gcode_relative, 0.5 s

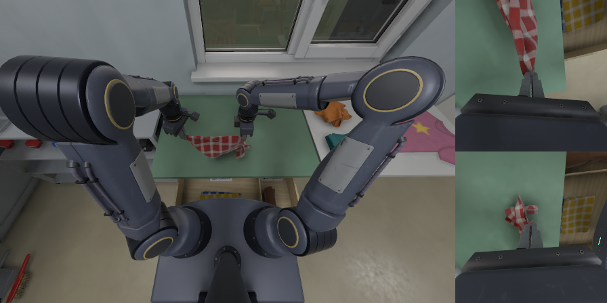R 429 -70 935, 0 0 -100, -100 0 0, 2. L 429 196 938, 1 -1 -100, -94 33 -1, 2. Base. Head 0 60. Camera 39 0 1480, 50 0 -87, 0 -100 0

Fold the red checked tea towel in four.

T1 G91 G1 X1.1 Y-7.9 Z11.7 A0.0 B0.0 C0.0 S1.9
T2 G91 G1 X1.1 Y-1.4 Z10.8 A-0.1 B0.0 C14.6 S2.2
